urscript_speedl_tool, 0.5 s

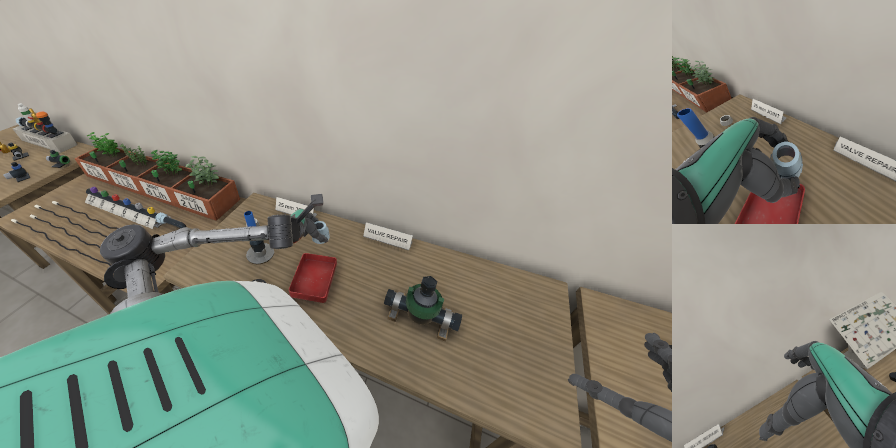R 367 433 175, -19 37 91, 91 -28 31, 96, tips 15 -12 123, 21 106 124, 4 106 125, -13 107 122, -28 104 102. L -67 601 617, 52 81 25, 43 1 -90, 42, tips 15 -17 124, 24 -73 125, 7 -75 125, -10 -41 57, -21 -40 52. Base. Camera 748, -2 68 73, 100 4 0

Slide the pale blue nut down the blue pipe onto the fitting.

speedl(in_tool([0.000, 0.000, 0.000, 0.00, 0.00, 0.00]), a=5) # right
rq_move(0) # right
set_thumb([0.000, 0.000, 0.000]) # right
set_index([0.000, 0.000, 0.000]) # right
set_middle([0.000, 0.000, 0.000]) # right
set_ring([0.000, 0.000, 0.000]) # right
set_little([0.000, 0.000, 0.000]) # right
speedl(in_tool([-0.074, -0.139, -0.180, 0.26, -0.02, -0.38]), a=5) # left
rq_move(182) # left
set_thumb([0.000, 0.000, 0.000]) # left
set_index([0.000, 0.000, 0.000]) # left
set_middle([0.000, 0.000, 0.000]) # left
set_ring([-0.002, -0.003, -0.002]) # left
set_little([0.000, 0.000, 0.000]) # left
set_base([0.000, 0.000, 0.000])
